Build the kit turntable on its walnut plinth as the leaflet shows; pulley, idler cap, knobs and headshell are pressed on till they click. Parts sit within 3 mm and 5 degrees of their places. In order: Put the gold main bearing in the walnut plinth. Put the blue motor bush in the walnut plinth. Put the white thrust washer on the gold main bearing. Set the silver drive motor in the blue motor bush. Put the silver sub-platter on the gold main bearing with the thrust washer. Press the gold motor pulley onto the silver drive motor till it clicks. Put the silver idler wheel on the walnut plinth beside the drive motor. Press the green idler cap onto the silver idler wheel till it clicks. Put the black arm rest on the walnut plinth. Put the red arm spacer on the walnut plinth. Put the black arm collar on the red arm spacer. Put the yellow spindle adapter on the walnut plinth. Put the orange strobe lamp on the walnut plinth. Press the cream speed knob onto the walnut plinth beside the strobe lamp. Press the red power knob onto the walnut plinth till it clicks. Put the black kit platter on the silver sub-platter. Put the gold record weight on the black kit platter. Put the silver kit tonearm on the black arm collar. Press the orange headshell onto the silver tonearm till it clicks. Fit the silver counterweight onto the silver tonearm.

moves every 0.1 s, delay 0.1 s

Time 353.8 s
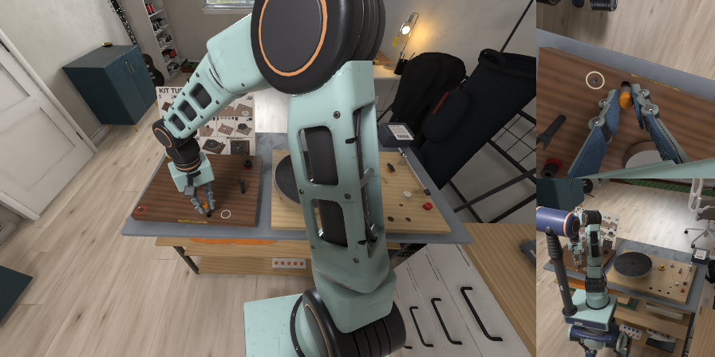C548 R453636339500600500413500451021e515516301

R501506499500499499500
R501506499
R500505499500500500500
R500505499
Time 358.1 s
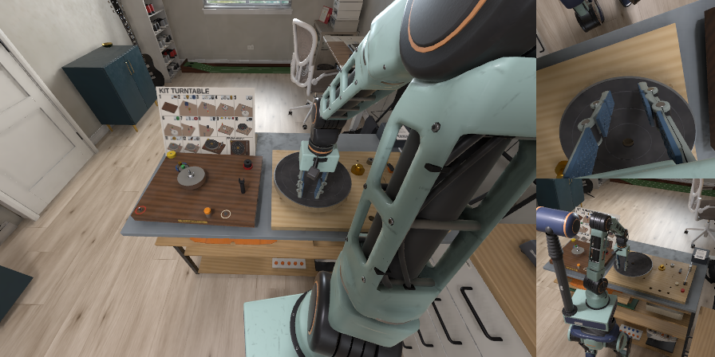C548 R543633351499600500401499512042e539507284

R563503509500513499500
R563503509500513499500
R562502509500513498500e523508514
R562502509500513498500
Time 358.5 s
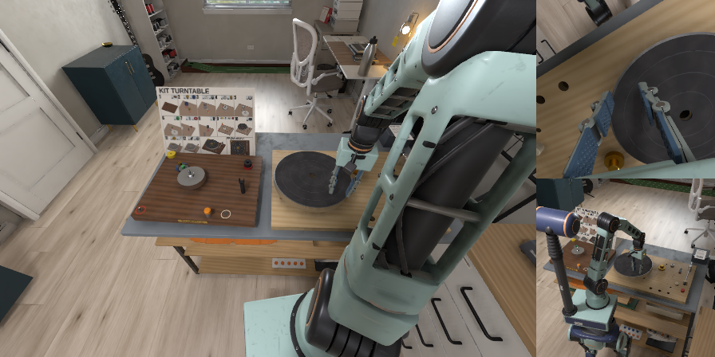C548 R567634354499600500404499529042e546509288

R562503509500513499500
R563503509501513499500
R563503508501513499500
R563502508500513499500
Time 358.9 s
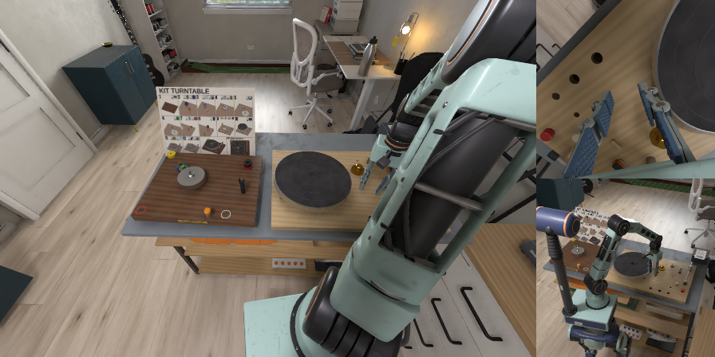C548 R595635358500600500412500547042e557514295

R562503509500512499500
R561504509501512499500
R555507508501512499500
R548510507500510499500
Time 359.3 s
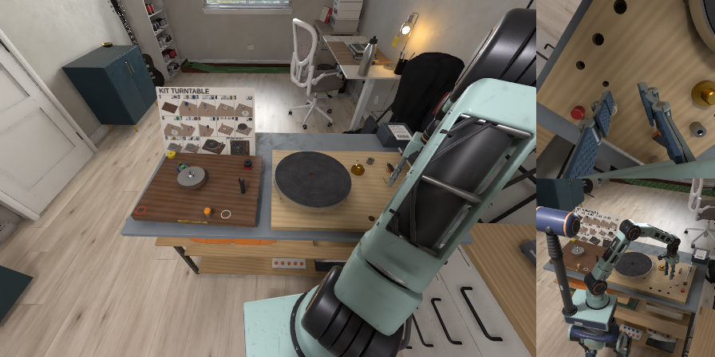C548 R622637362500600500422500563042e570524303

R532513505500506499500
R518514503501504499500
R507509501
hold
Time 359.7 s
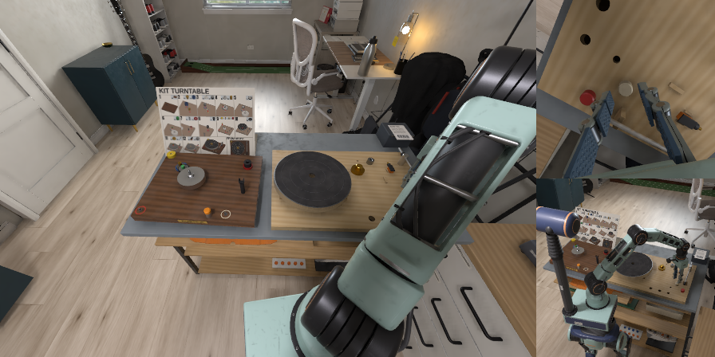C548 R634642364500600500428500570042e578533308

hold
hold
hold
R499507500
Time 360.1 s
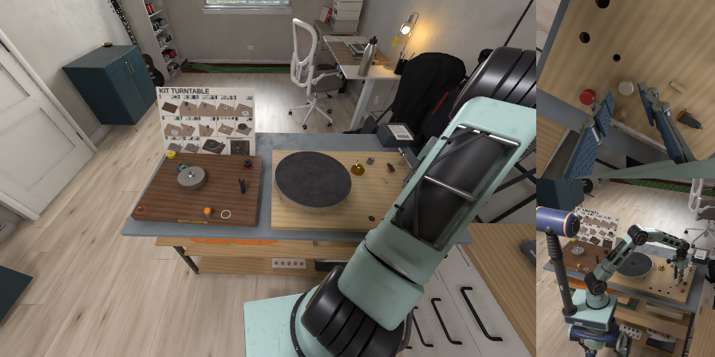C548 R634642364500600500428500570042e579533308

R500514500
R500517500
R500515500
R499512500
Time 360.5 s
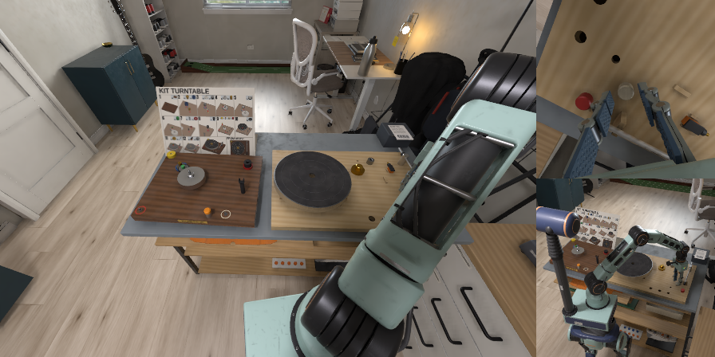C548 R634648364500600500428500570042e580535309

R500509500
R500505500
R500502500
hold
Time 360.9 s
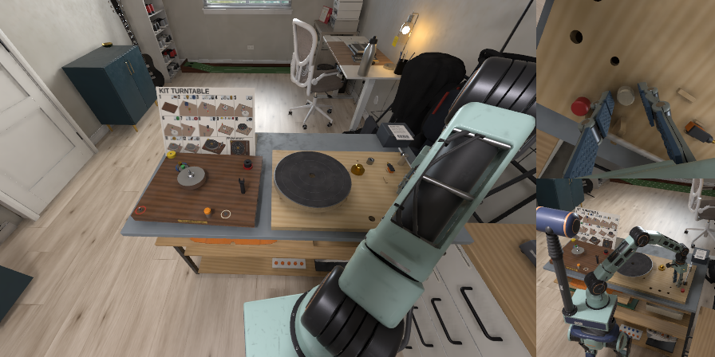C548 R634651364500600500428500570042e581536310

R500500500500500500473
hold
hold
hold
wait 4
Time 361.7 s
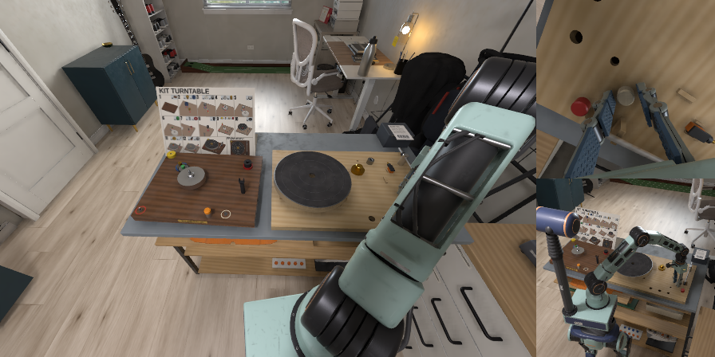C548 R634651364500600500428500570032e581536310

hold
hold
hold
hold
R500490501
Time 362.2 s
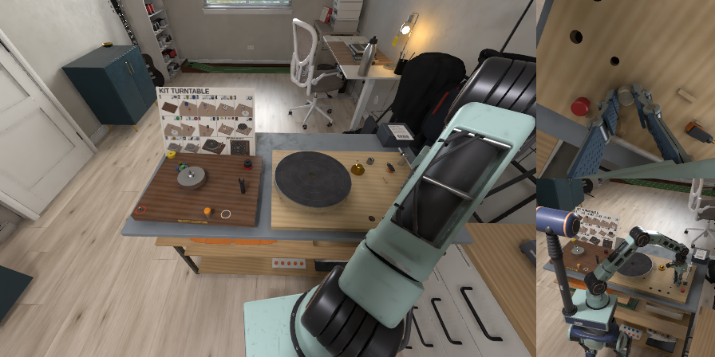C548 R634651364500600500428500570025e581536310

R499479501
R496474500500499500500
R490476498500497500500
R476480496499494500500
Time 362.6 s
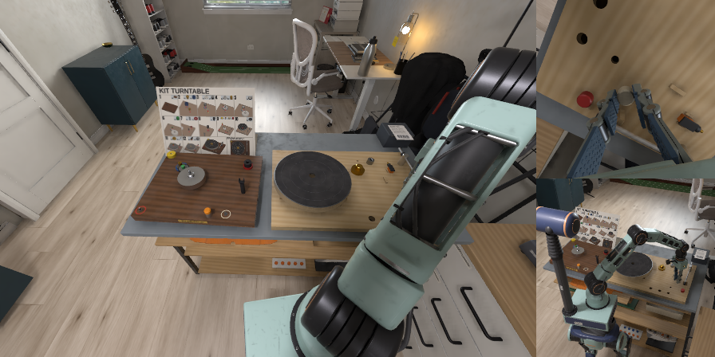C548 R633643364501600501427500569025e578533308

R462485495499492500500
R449491494500489500500
R443495492500487501500
R440496491499486501500
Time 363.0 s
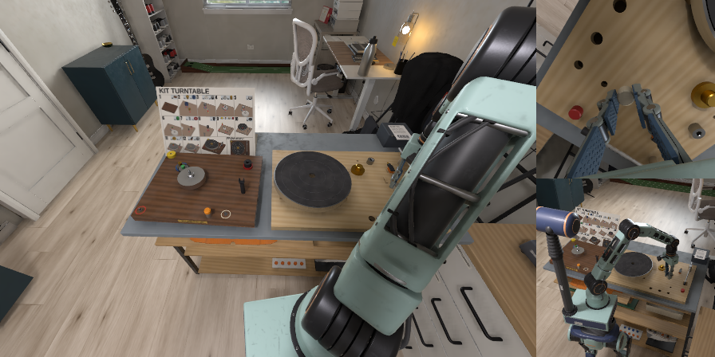C548 R615637361501600501418500558025e569523303

R440497491499486501500
R440497491499487501500
R440497491499487501500
R440497492500486501500
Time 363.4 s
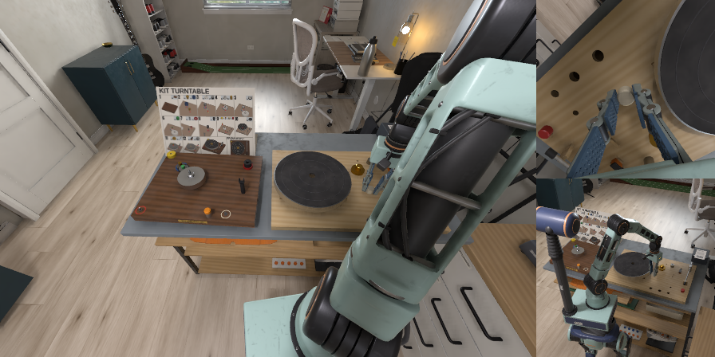C548 R588636357501600500408501540025e556514296

R439497492500486501500
R439497491499486501500
R440497491499486501500
R440497492500486501500
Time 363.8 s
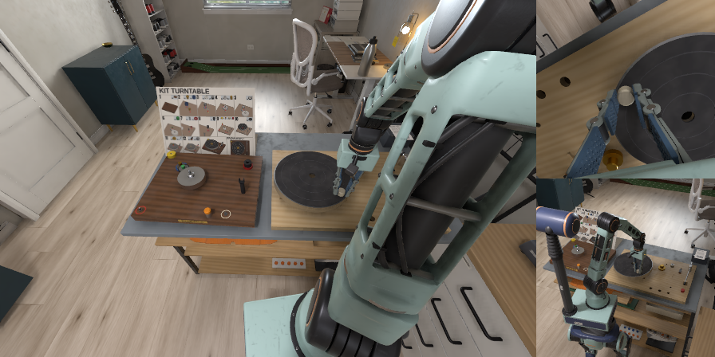C548 R562635353501600500402501519025e546509288

R441497492500487501500
R440497492499487501500
R439497491499486501500
R440497492500486501500
